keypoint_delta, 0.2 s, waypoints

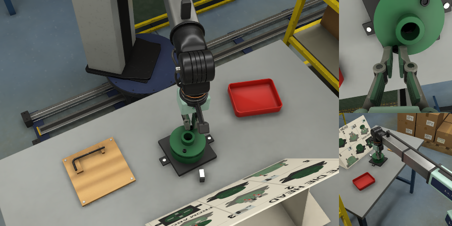R 64 868 558, 0 100 1, -97 0 -25, 9. Base. Camera 944, 1 83 56, 100 -1 0

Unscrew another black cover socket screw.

R496500497484500509517500491 B500500500
